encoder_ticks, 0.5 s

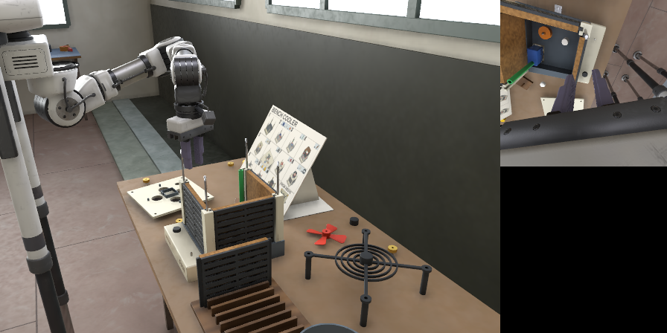R joints -18 105 80 123 73 91 -42, 517 -278 306, 0 0 -100, -89 -45 0, 27. Torso joints 690. Base. Camera 231 -1260 725, 38 84 -40, 91 -42 -2
1839,3237,2958,3443,2873,3079,1567,27,690,0,0,2048

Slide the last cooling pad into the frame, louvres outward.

2059,3300,3058,3250,2849,3026,1137,32,690,0,0,2048
